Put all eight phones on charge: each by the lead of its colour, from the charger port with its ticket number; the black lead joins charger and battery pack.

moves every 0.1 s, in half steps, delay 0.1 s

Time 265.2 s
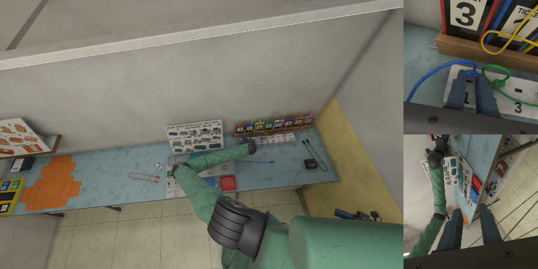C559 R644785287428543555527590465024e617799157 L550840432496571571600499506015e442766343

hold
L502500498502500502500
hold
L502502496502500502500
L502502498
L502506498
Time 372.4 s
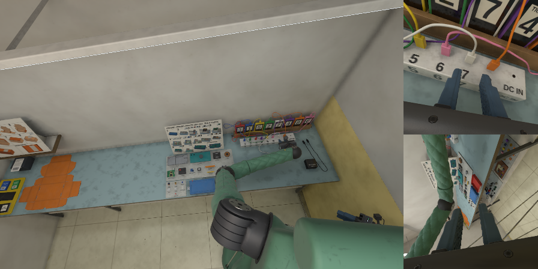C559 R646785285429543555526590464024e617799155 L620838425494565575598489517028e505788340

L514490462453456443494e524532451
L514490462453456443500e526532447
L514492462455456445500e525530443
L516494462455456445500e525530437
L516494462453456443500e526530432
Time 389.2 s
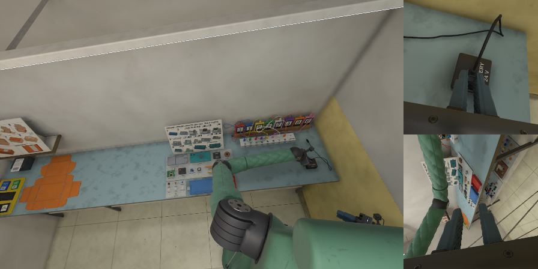C559 R646785285428543555526590464024e617799156 L660840381570571504506499400010e501781350

hold
hold
hold
hold
L502500500
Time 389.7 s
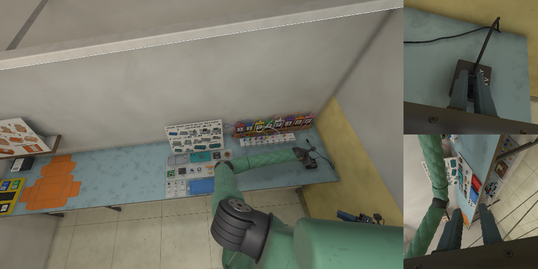C559 R646785285429543555526590464024e617799155 L663840381570571504506499400010e503781350

L504502500500498500500
L502502500
L500504498
L498508498
L498510498
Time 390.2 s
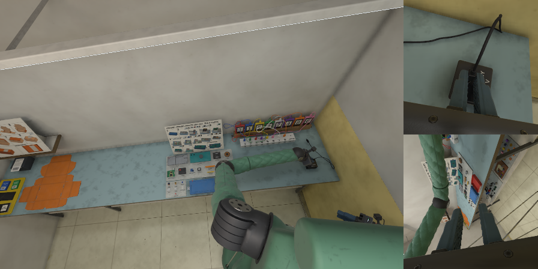C559 R646785285428543555526590464024e617799155 L664841381570571504507499400010e504781349

L498512500
L500518500
L502524500
L504524500
L504514498
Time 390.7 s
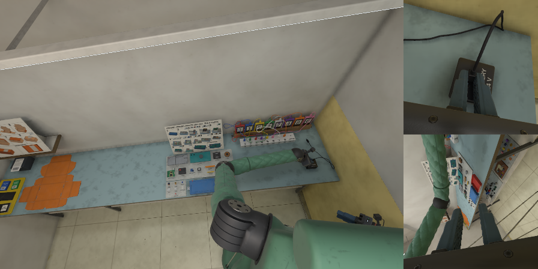C559 R646785285429543555526590464024e617799156 L664844381571570504507499400010e505782348

L502512498
L500506498
L500500498
L500498498
hold
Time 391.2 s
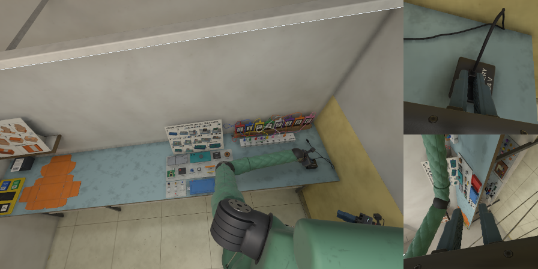C559 R646785285429543555526590464024e617799156 L664844381571571504507499400010e505782348

hold
L500498498500500500514
L500498498500500500513
hold
hold
hold
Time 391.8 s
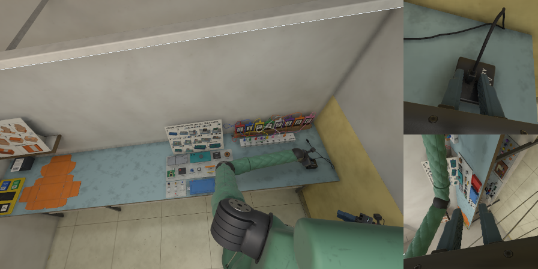C559 R646785285429543555526590464024e617799155 L664844381570571504507499400023e505782348

hold
L488486501
L481476506500502502500
L481466526505508507500
L490460548512516515500
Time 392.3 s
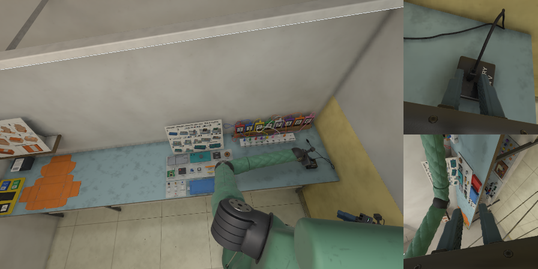C559 R646785285429543555526590464024e617799155 L662842382570571504506499400023e503781349

L501470554523532527500
L512482553533548542500
L520488548536554548500
L522490548538554550500
L521494544541554551500e618418546
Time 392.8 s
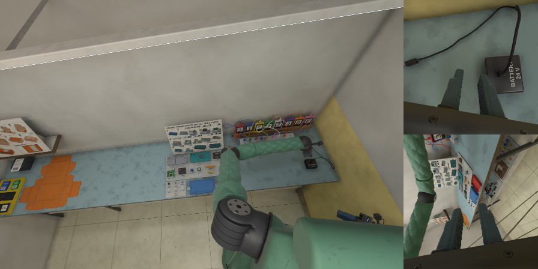C559 R646785285429543555526590464024e617799155 L664836395548588503471519406023e516764367

L522492546540556551500e623420531
L520496546540556551500e624430513
L519500544540554550500e621442497
L521504544540554550500e623452485
L519512542538552548500e618464474
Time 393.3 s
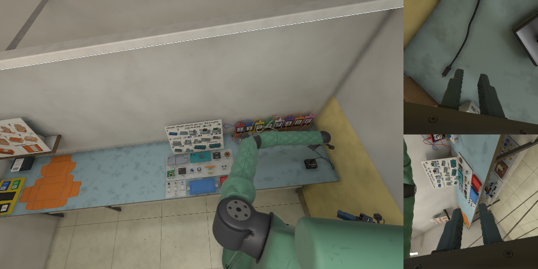C559 R646785285429543555526590464024e617799155 L670836408509597524420521444023e546744374

L519520538533544542500
L516528530526536533500
L508530519516522518500
L501526508507508505500
L496514500
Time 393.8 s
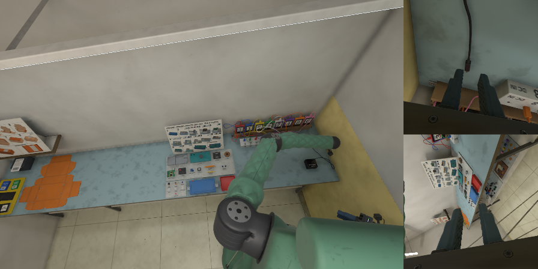C559 R647785285428543555526590464024e617799155 L675843418491587548402500481023e568739367

L496502497502500500500
L498498496
hold
hold
hold
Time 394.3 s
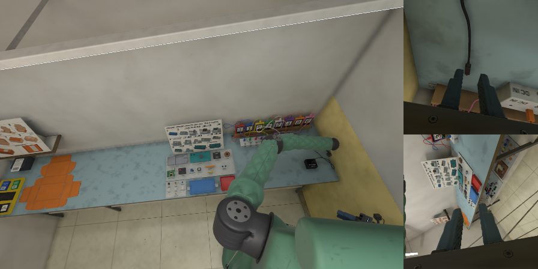C559 R646785285429543555526590464024e617799155 L675845418491586550402500482023e569740366

L497496506496500498500
L496498517492498497500
L495504529481494496500
L496512533475490495500
L495518527481492494500
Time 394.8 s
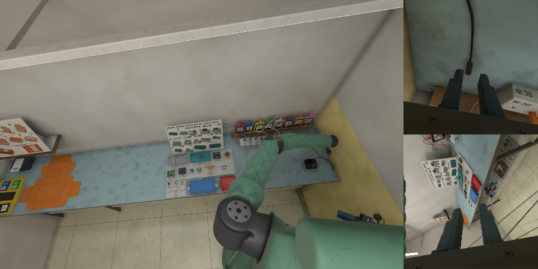C559 R646785285429543555526590464024e617799155 L675846422491590543402500480023e571740365

L494524519490496497500
L495520511
L497512504
hold
hold
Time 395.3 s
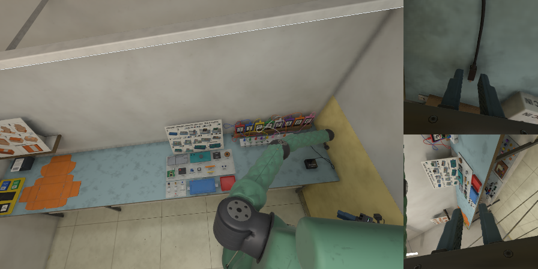C559 R646785285428543555526590464024e617799155 L675852427491594533403499476023e577743359

hold
L496496498
L496496498500500498487
hold
L496496498500500500500
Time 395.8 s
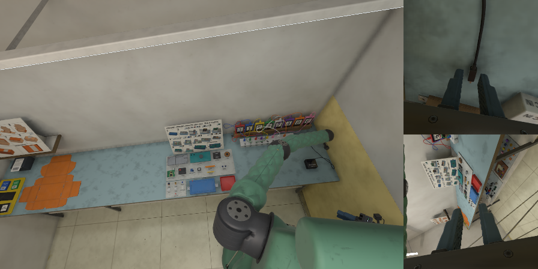C559 R646785285429543555526590464024e617799155 L675852427492594534403500476023e577743359

hold
L498496496
L496502498
L496504497
hold
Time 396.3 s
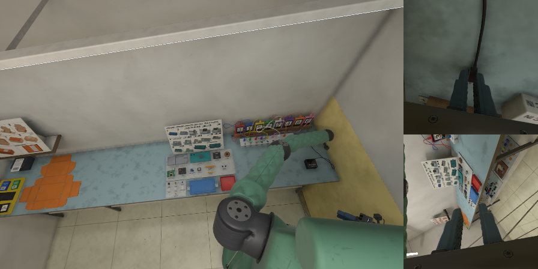C559 R646785285429543555526590464024e617799155 L675853427492594534403500476010e578743358

hold
L496496498500500500490
hold
hold
hold
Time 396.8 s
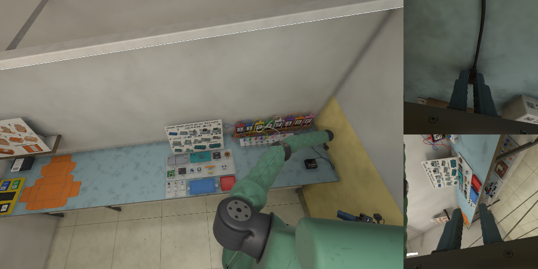C559 R646785285429543555526590464024e617799155 L675853427491594533403500476010e579744357

hold
hold
hold
L496496497500500498522
hold
L496496498
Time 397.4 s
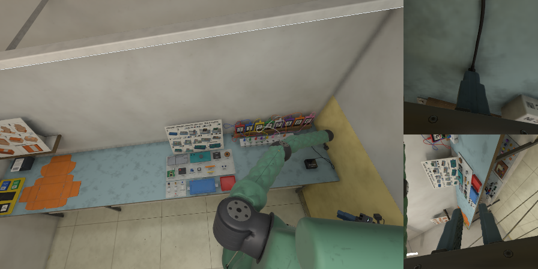C559 R646785285428543555526590464024e617799155 L675853427492594533403500476000e578744357

hold
L498486496
L497472492
L500460482
L504454463
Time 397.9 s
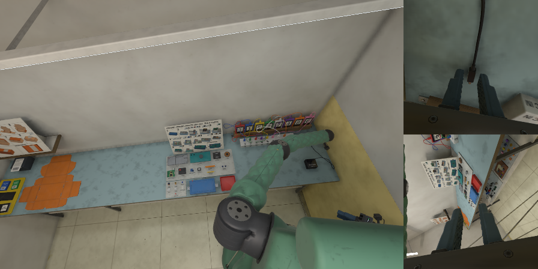C559 R646785285428543555526590464024e617799155 L675851426492594533403500476022e576743360

L507456455e492484517
L507468461
L503482473
L500492486
hold
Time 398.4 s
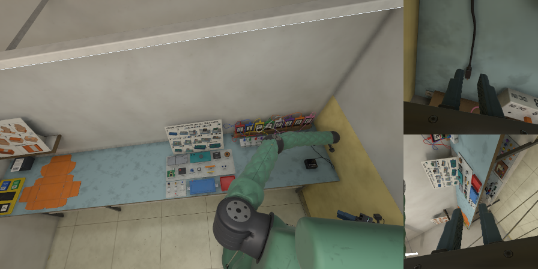C559 R646785285429543555526590464024e617799155 L677843417492594534403500476022e570740366

hold
hold
L495500507504502502500
L492508517508506503500
L489518529519512504500
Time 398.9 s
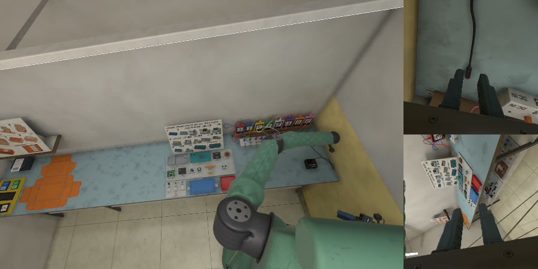C559 R646785285429543555526590464024e617799155 L677843418492593535403500477022e570740366

L488526538527516505500
L490532533521510504500
L491532523510506501500
L493524511
L494516503
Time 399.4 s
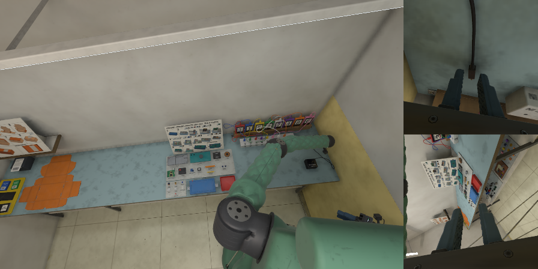C559 R646785285428543555526590464024e617799155 L675852427493587549401499486022e574743361

hold
L496500498
hold
hold
L498494498500500500488
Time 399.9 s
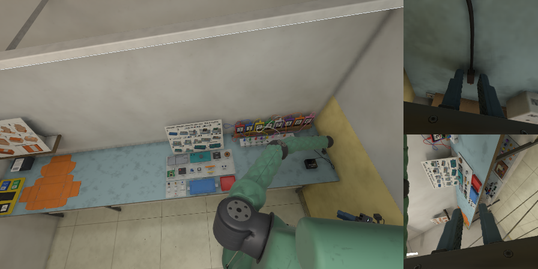C559 R646785285429543555526590464024e617799155 L674854427493587549401500486022e575744359

hold
hold
hold
L496496497
L496500497
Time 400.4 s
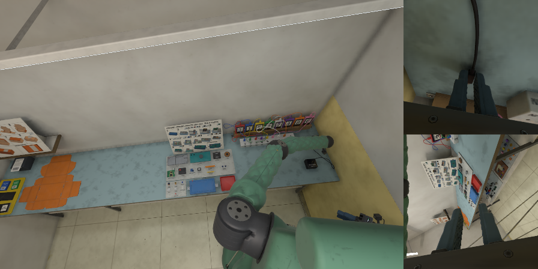C559 R646785285429543555526590464024e617799155 L675854427493587549401500486011e575744359

L496504498
L498504498
L498500498
hold
L496498498500500500495
L496498498500500500495
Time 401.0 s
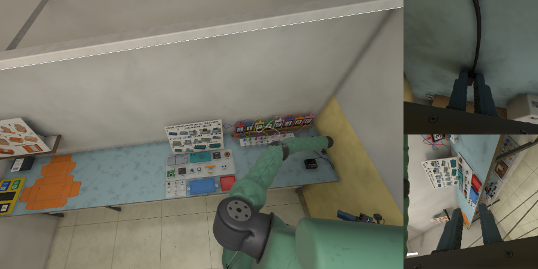C559 R646785285429543555526590464024e617799155 L675855427493587549401500486011e576745358

L496496498500500500495
hold
hold
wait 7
L496496498500500500514
L496496498500500500507
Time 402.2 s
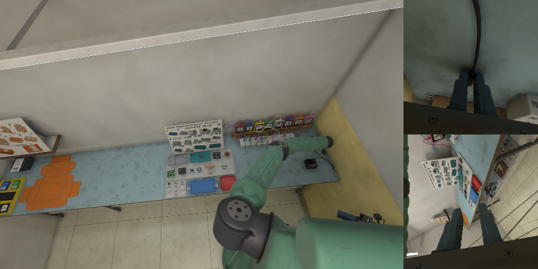C559 R646785285429543555526590464024e617799155 L675855427493587549401499486010e576745358

hold
hold
hold
hold
L496496500
L495496507
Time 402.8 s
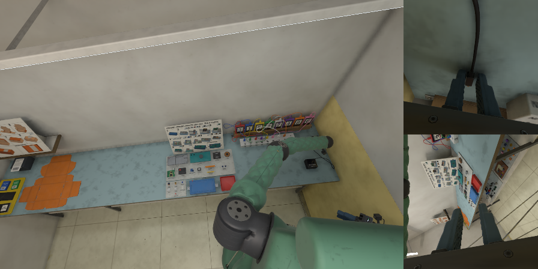C559 R646785285429543555526590464024e617799155 L674855427492587549401499486017e576745358

L495494507
L496494502
hold
hold
L496496498502500500483
hold
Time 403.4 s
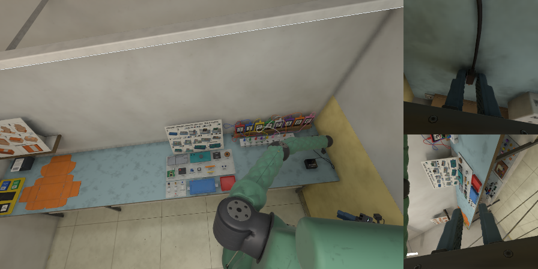C559 R646785285429543555526590464024e617799155 L674855428492587549401499486017e577745358

hold
hold
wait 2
L496482497
L494466497500498498500
L486448500497490488500
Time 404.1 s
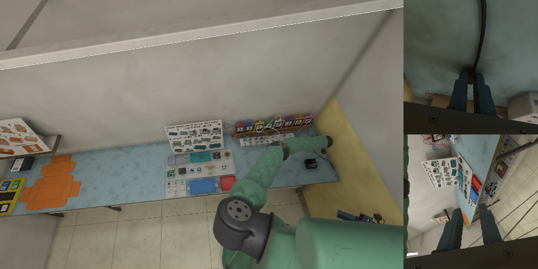C559 R646785285428543555526590464024e617799155 L674854428492586550401499486010e576744359

L478436499495480478500e440476556
L468436500493464463500e416482558
L463448496490450449500e401502548
L459458497489444441500e393518535
L459466495489442441500
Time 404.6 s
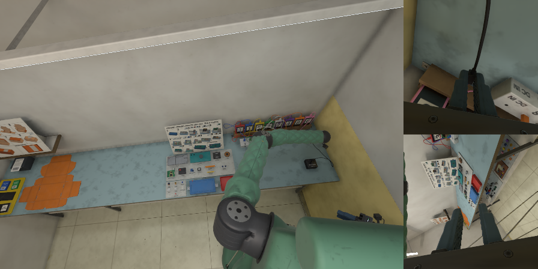C559 R646785285429543555526590464024e617799155 L669841428501589546408519466010e553740374

L455472495489440439500
L451478496491440439500
L449482496491442439500
L449486498490440437500
L449488498491442439500
